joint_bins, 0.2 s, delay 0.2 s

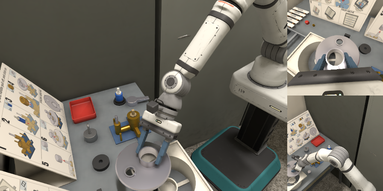R joints 4 39 99 79 15 83, 756 4 115, 63 21 -75, 32 -95 0, 58. Torso joints 498. Base. Camera 975 290 633, -46 -63 -63, -80 60 -3

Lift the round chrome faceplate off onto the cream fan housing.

128 128 128 129 128 127 186 128 128 128 128
